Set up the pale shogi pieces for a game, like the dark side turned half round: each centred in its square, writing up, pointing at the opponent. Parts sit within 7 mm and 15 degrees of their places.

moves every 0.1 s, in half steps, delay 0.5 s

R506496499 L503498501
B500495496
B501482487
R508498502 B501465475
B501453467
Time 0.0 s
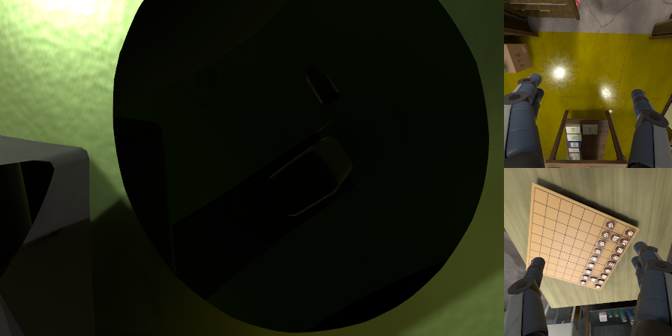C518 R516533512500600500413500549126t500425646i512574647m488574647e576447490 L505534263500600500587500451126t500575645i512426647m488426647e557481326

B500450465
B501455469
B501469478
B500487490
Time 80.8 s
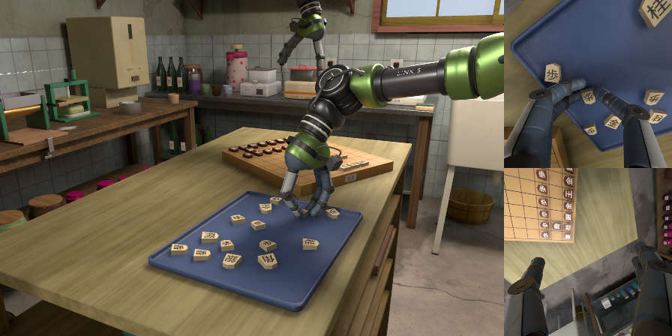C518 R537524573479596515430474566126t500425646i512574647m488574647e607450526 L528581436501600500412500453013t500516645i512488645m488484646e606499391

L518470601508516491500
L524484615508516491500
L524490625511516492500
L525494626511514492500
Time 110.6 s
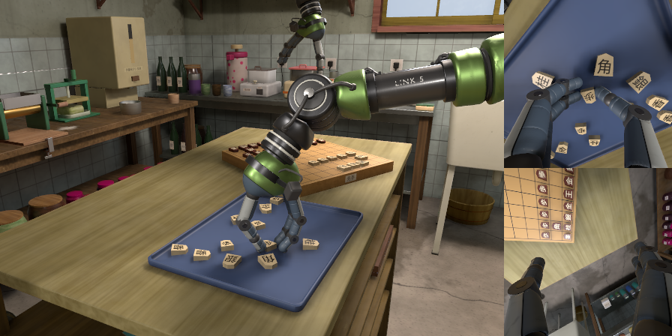C518 R537524573479596516430474566126t500425646i512574647m488574647e607450526 L510581403501600498405500470017t500518645i512484647m488484646e607499390

L504476502499496498500t500497499
L504464509m500504499
L507462522502498499500t500498500m500503500
L512472543503502498500t500499500m500503499
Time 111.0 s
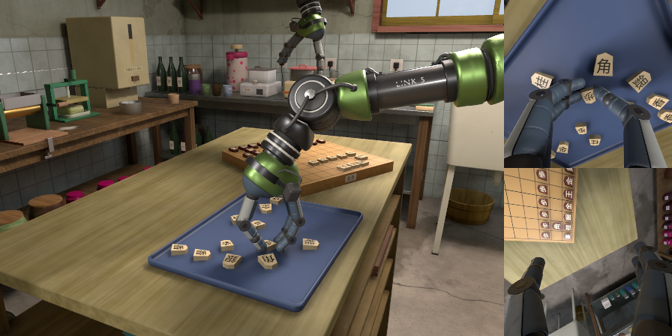C518 R537524573479596516430474566126t500425646i512574647m488574647e607450526 L510581403500600499404500471014t500517645i512488646m488484646e607499390

L516480565505504496500
L524484589504504495500t500498499m500504499
L527478610505506494500
L532474623505506494500
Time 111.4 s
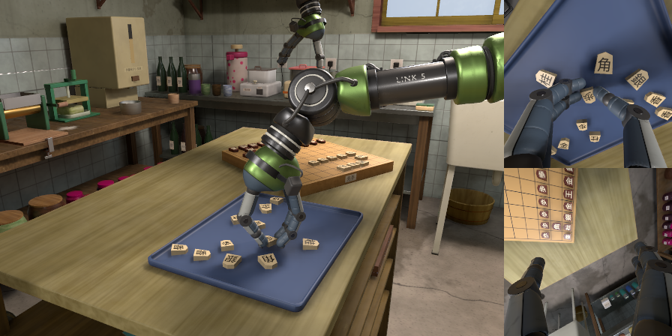C518 R537524573479596516430474566126t500425646i512574647m488574647e607450526 L511579404501600499405500469013t500516645i512488646m488484646e608499390

L534470632507506492500
L536472635507504492500
L535476636508504491500
L535486636508504491500
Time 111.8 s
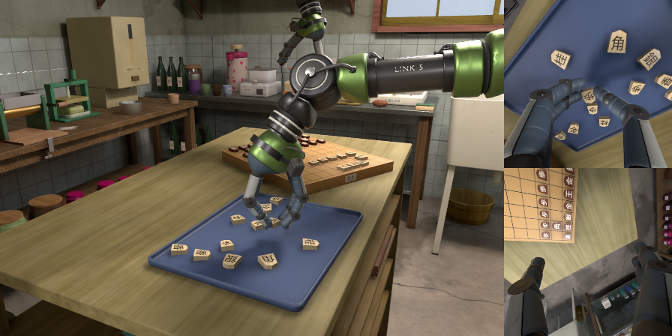C518 R537524573479596516430474566126t500425646i512574647m488574647e607450526 L513575414503600500404503471013t500516645i512488646m488484646e608499390

L535492636508502491500t500497500i500501500
L536496638508500491500m500504499
L536498635507498492500t500497499
L536498631507496492500t500496499i500501500m500505499
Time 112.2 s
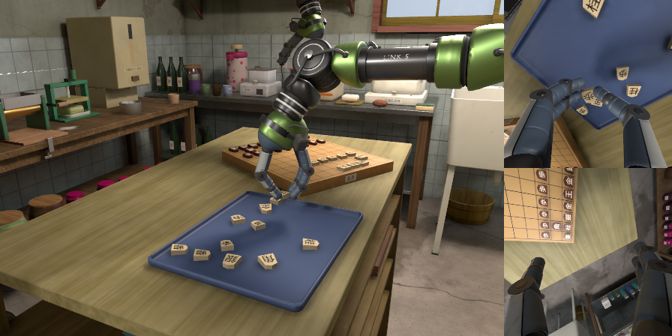C518 R537524573479596516430474566126t500425646i512574647m488574647e607450526 L519570436507600503404507474013t500516645i512488646m488484647e604499392

L532496623507496492500m500506498
L530496610507496492500
L524498592505496494500t500498499m500505498
L519506568504496495500m500504499
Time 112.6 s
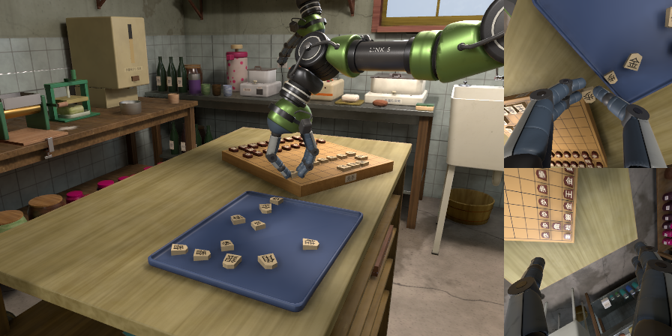C518 R537524573479596516430474566126t500425646i512574647m488574647e607450526 L525568460511599507404513476012t500516645i512489646m488484647e597498401

L513514548i500499500
L509522528503498498500
L506526515m500505498
L502524506
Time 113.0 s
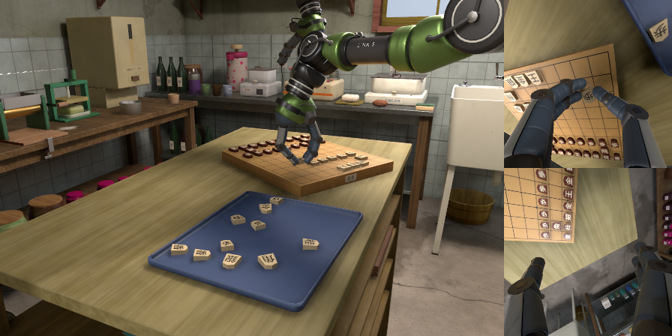C518 R537524573479596516430474566126t500425646i512574647m488574647e607450526 L530568480515598510405517475012t500515645i512489646m488484647e590494413

L503518500
hold
L500502497
hold
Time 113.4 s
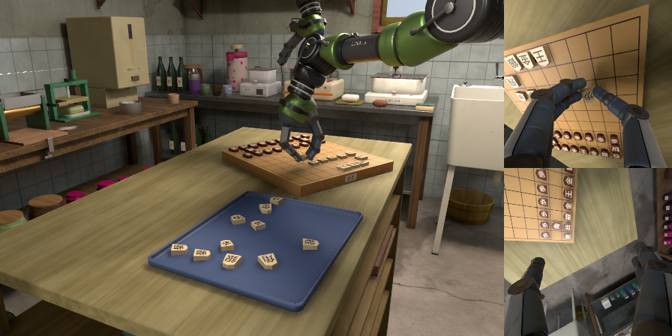C518 R537524573479596515430474566126t500425646i512574647m488574647e607450526 L533571493518598512406521473012t500516645i512489646m488484647e587491421

hold
L502498499
Lt500498500m500503499
Lt500499500m500501500
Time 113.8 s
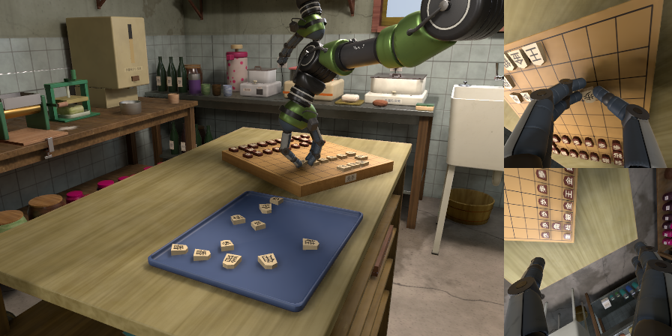C518 R537524573479596515430474566126t500425646i512574647m488574647e607450526 L533574494518597513406521473012t500516645i512489646m488485647e586490422

Lt500501500i500499500m500499500
L502498499500502500500t500502500i500497500m500498500
L500496497t500503500i500496500m500497500
L500486497t500504500i500495500m500496500
L500476497500498500500t500504500i500493501m500496500
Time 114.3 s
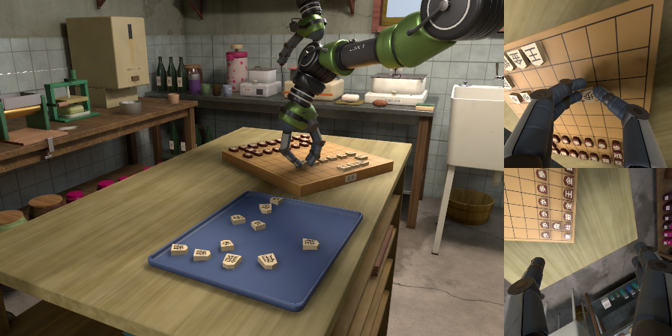C518 R537524573479596515430474566126t500425646i512574647m488574647e607450526 L533574494518597513406521473012t500516645i512489646m488485647e586490422

L499466488498498501500
L495464476498500501500
L488474457498504504500t500501500i500498500
L479486438498506504500
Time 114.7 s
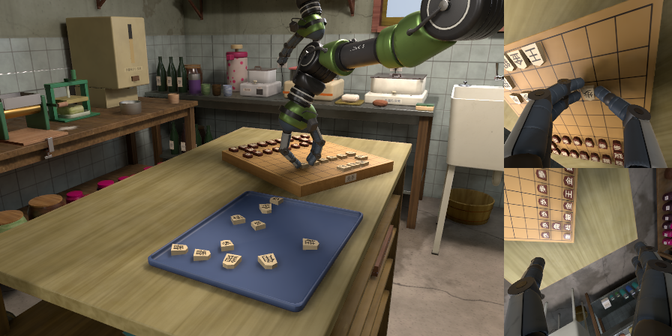C518 R537524573479596515430474566126t500425646i512574647m488574647e607450526 L533574494518597513406521474018t500519646i512486646m488482647e586490422

L471496414495508506500i500499500
L463498398495510506500
L460500383493510508500
L456500375493510510500
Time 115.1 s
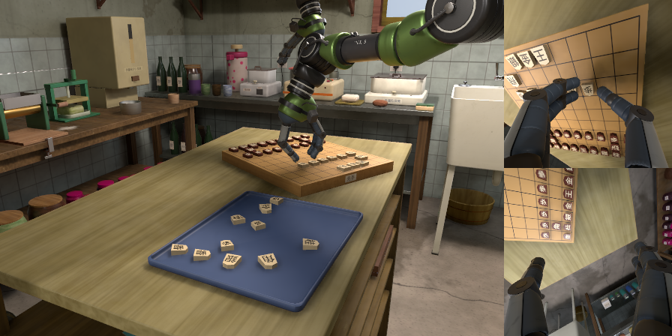C518 R537524573479596515430474566126t500425646i512574647m488574647e607450526 L532569492518598512406520473026t500522646i512480647m488479647e587491420

L454502372493508510500
L454502372493506510500
L454504372493506510500
L457508372493504510500
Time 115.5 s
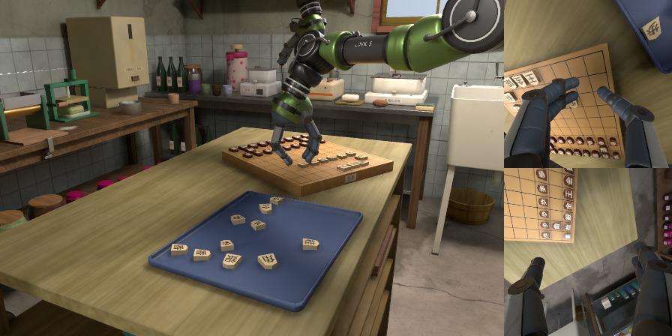C518 R537524573479596515430474566126t500425646i512574647m488574647e607450526 L528568480515598510404517477027t500522646i512479647m488479647e590494412

L458514377493504510500
L460520383493504510500
L465522396494504509500
L471522412495502506500
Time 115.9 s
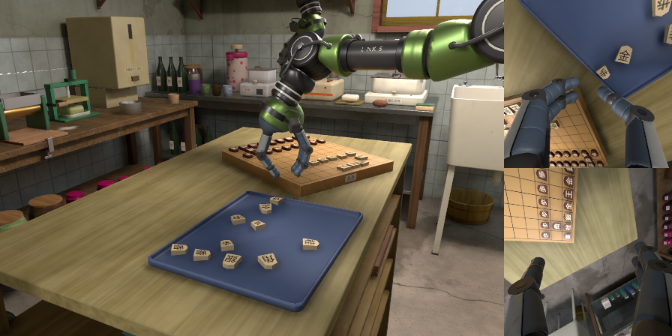C518 R537524573479596515430474566126t500425646i512574647m488574647e607450526 L519568455510599505402510481027t500523646i512479647m488479647e595497401

L478522434496502505500
L484522452496500505500
L491518472
L495510484
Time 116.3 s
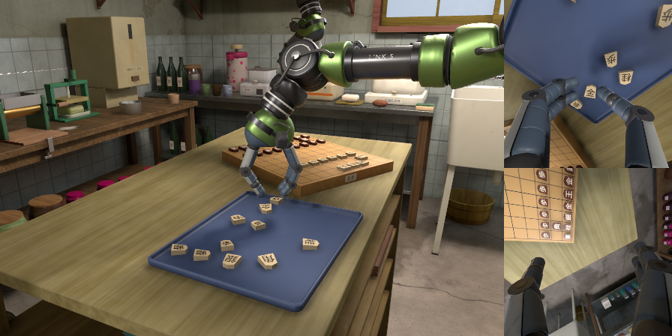C518 R537524573479596515430474566126t500425646i512574647m488574647e607450526 L511571434504600501401504484027t500523646i512479647m488479647e600498395

hold
L500500497
hold
hold
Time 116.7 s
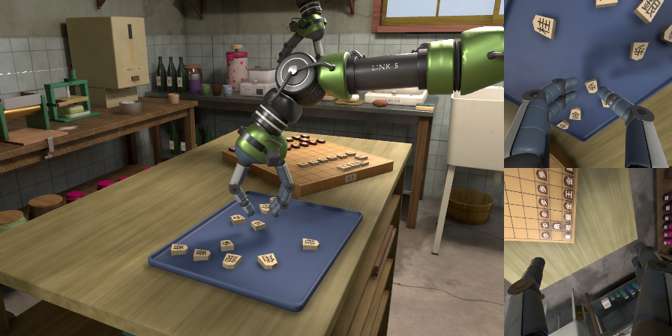C518 R537524573479596516430474566126t500425646i512574647m488574647e607450526 L507575423501600499401501485027t500523646i512479647m488479647e601499393

L500512500
L498526501
L498530501
L498524501
L502514499
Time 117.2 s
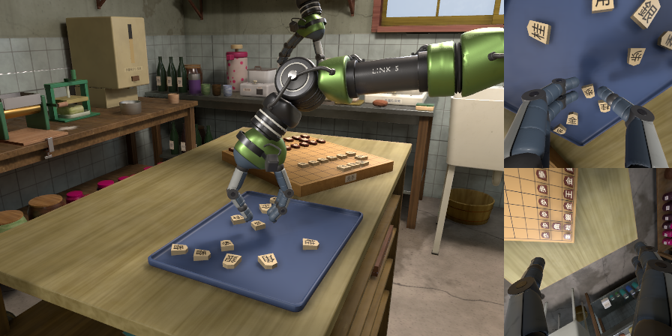C518 R537524573479596516430474566126t500425646i512574647m488574647e607450526 L506576421501600499401500485027t500523646i512479647m488479647e601499393

hold
hold
hold
hold
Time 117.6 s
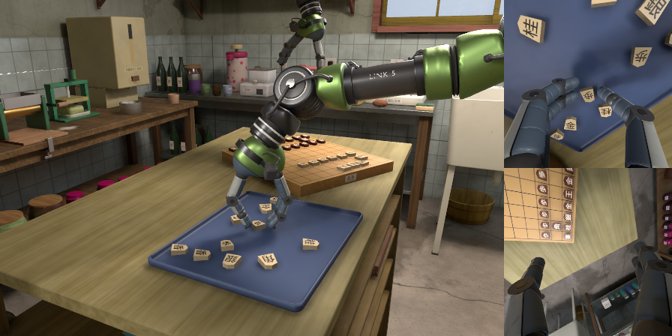C518 R537524573479596516430474566126t500425646i512574647m488574647e607450526 L506580422501600499401500485027t500523646i512479647m488479647e599498393

L502500499500498500500t500496500i500504500m500504500
Lt500495500i500505500m500505500
L502502499t500495500i500505500m500505500
L503502498500498500500t500495500i500504500m500505500
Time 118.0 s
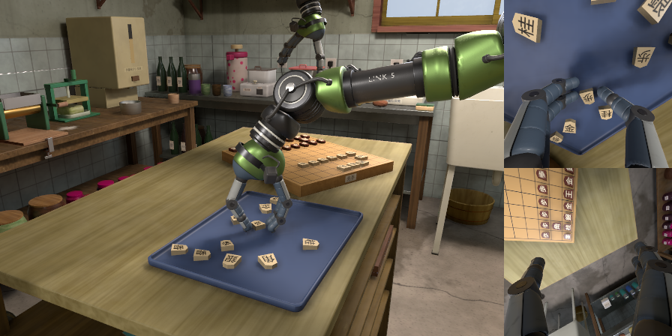C518 R538524573479596516430474566126t500425646i512574647m488574647e607450526 L506581422500600499401500485027t500522646i512479647m488479647e599498393

Lt500497499i500502499m500503499
L504504499500496500500t500495498i500503499m500504499
Li500503499
L503500500t500496499
L502488499499502498500
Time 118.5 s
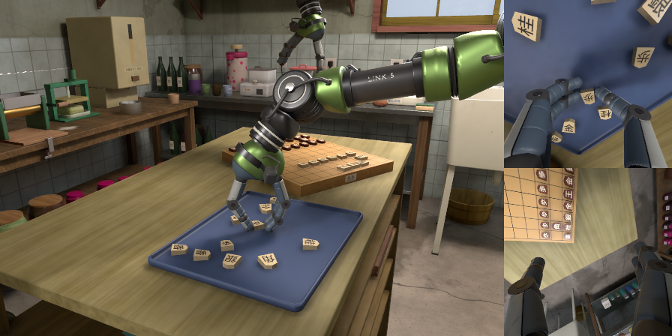C518 R537524573479596516430474566126t500425646i512574647m488574647e607450526 L505581422500600499401500484018t500518646i512484647m488483647e599498394

L503476500499504498500
L504462509
L511454522502502499500t500499500
L517456542503500498500
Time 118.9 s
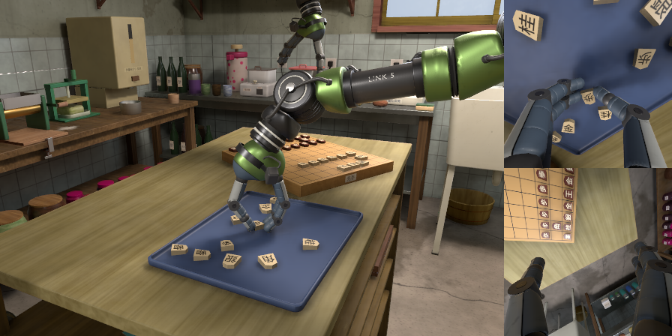C518 R538524573478596516430474566126t500425646i512574647m488574647e607450526 L506581422500600499402500482014t500516645i512487646m488484646e599498394

L524462565504500495500
L528468591504498492500t500498499
L534470612506498491500
L539476626507496490500
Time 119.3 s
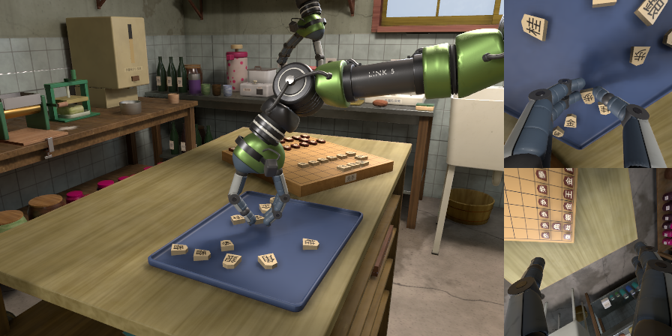C518 R537524573479596516430474566126t500425646i512574647m488574647e607450526 L506577423501600498401501484013t500515645i512487646m488483647e599498393

L542482633509494488500
L545490636509492488500
L543494638509492488500
L542496633509492488500
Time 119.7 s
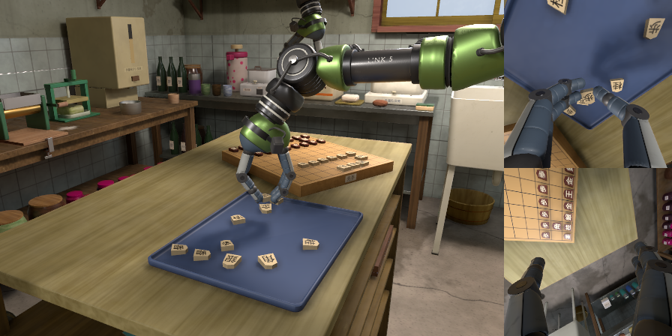C518 R538524573479596516430474566126t500425646i512574647m488574647e607450526 L510571435504600500402504483013t500516645i512487646m488483647e599498394

L540496627509492488500
L537496610508490491500
L531498592507490492500
L524506569505492494500
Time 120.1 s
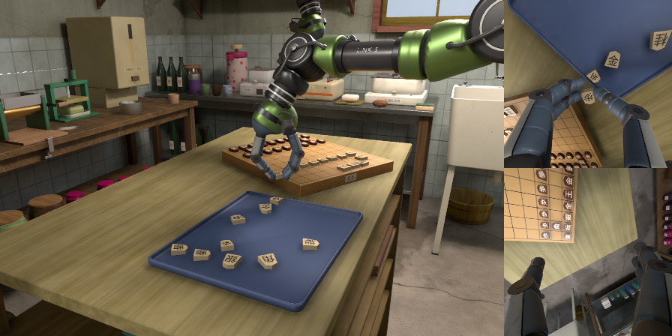C518 R537524573479596516430474566126t500425646i512574647m488574647e607450526 L517568458510599505403511480013t500516645i512487646m488483647e594497401

L517514550
L512522529503498498500
L506526515
L504524505
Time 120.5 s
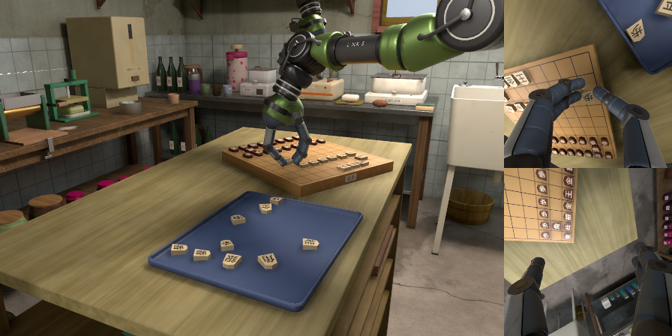C518 R537524573479596516430474566126t500425646i512574647m488574647e607450526 L524568479516598510405518475013t500516645i512487646m488483647e588494412

L503518500
hold
hold
hold
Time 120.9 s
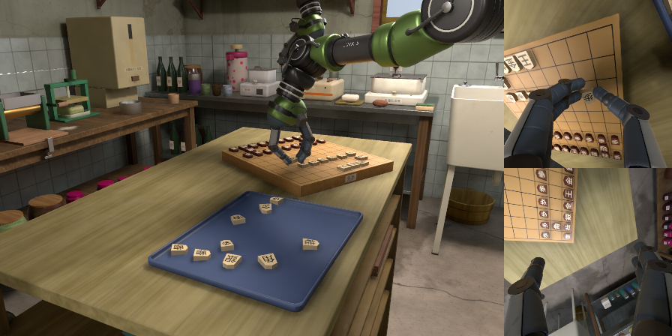C518 R537524573479596515430474566126t500425646i512574647m488574647e607450526 L526570488518598512406520473013t500516645i512487646m488483647e585491419

hold
hold
L500498497t500498500m500505498
hold
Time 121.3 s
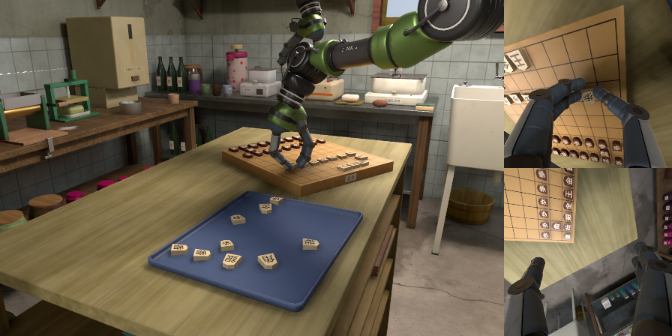C518 R537524573479596515430474566126t500425646i512574647m488574647e607450526 L527574489518598513406521473013t500516645i512487646m488483647e584490421

hold
L500498497500498500500t500499499m500502499
Lt500500499m500499500
Lt500501499i500498500m500498500
L502496499500498500500t500503500i500497500m500497500
L502488499500500500500t500504500i500495500m500496500
L502476496t500504500i500494500
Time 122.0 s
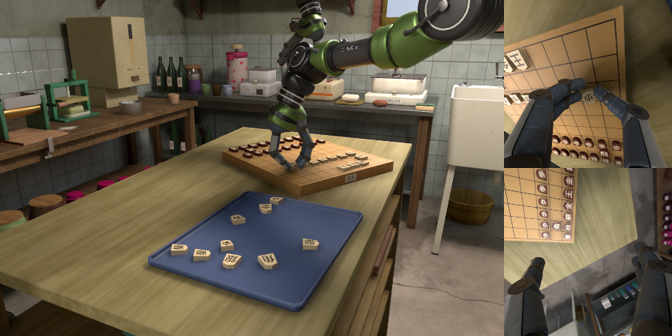C518 R537524573479596515430474566126t500425646i512574647m488574647e607450526 L527574489518598513406521473013t500516646i512487646m488484646e584490421

L500466490500494500500t500503500
L497462482500484500500i500496501
L490472467498468501500
L485484454500452503500
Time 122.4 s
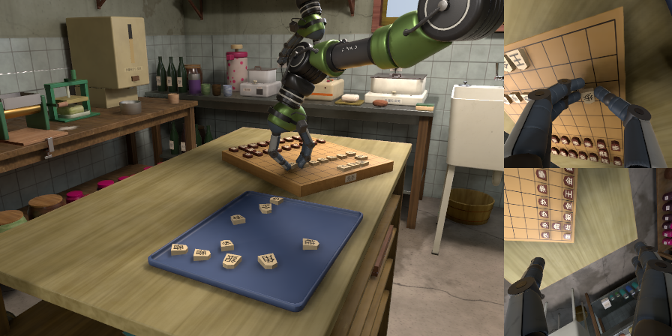C518 R537524573479596515430474566126t500425646i512574647m488574647e607450526 L526574489518598513406521472017t500518645i512486646m488482646e584490421

L476496435498434504500
L472500423495420504500i500499500
L470500413495408504500
L468500407494400502500
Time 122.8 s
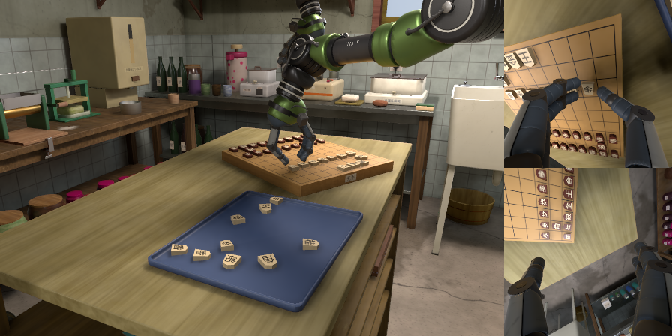C518 R537524573479596515430474566126t500425646i512574647m488574647e607450526 L526569488517598514407521469025t500522645i512481646m488479646e585491419

L465500404495398504500
L465500404494396502500
L466500405497396502500
L465500406498394501500
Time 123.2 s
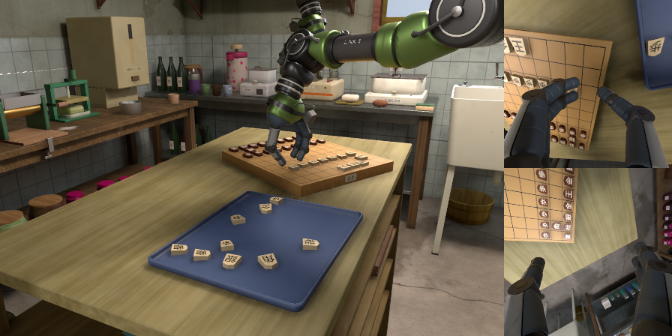C518 R537524573479596515430474566126t500425646i512574647m488574647e607450526 L522568478510598517424519438026t500522645i512479646m488479646e586493415

L465504406500394503500
L465508406501394502500
L465514404502394499500
L465518404502394496500
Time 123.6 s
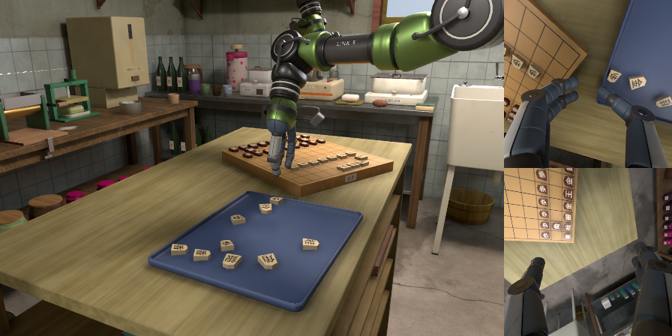C518 R537524573478596515430474566126t500425646i512574647m488574647e607450526 L516568462497598517472516405026t500522645i512479646m488479646e585493411

L464520405502394493500
L462520406502394493500
L464516405503392490500
L465514406504394489500
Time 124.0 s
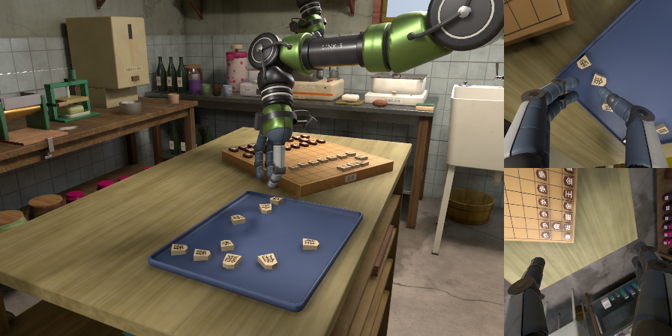C518 R537524573478596515430474566126t500425646i512574647m488574647e607450526 L510569446487598512534516407026t500522645i512479646m488479646e581493408

L466510408505396486500
L467508412505402486500
L470506423503414488500
L475504434502428489500
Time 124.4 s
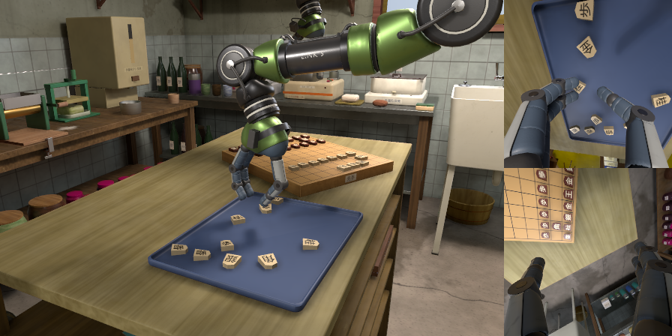C518 R537524573478596515430474566126t500425646i512574647m488574647e607450526 L504572431485599505579515440026t500522645i512479646m488479646e574491404

L483502450503446490500
L488500464502462493500
L494500479501476494500
L499500488
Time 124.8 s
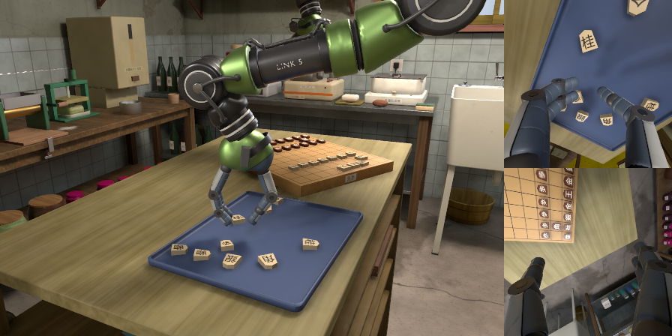C518 R537524573479596516430474566126t500425646i512574647m488574647e607450526 L497575413492600499599508507026t500522645i512479646m488479646e564487398

hold
hold
hold
L503496500
